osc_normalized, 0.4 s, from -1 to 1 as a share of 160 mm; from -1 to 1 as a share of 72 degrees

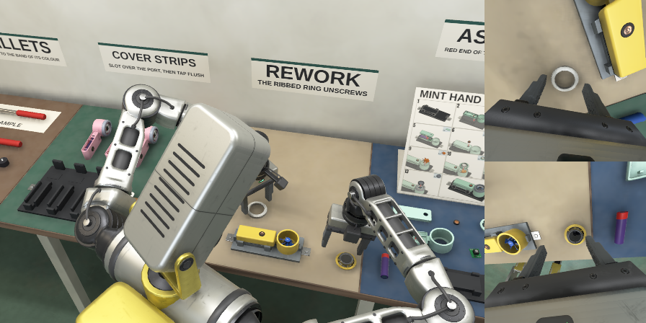R 440 -142 65, -4 14 -99, 46 -88 -14, 76. L 444 126 36, 0 1 -100, -96 28 0, 70. Base. Camera -225 -417 1004, 55 48 -69, 63 -78 -4

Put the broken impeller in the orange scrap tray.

[-0.061, 0.132, -0.012, 0.162, 0.141, -0.331, -0.38, 0.000, 0.000, 0.000, 0.000, 0.000, 0.000, -0.27, 0.000, 0.000, 0.000]
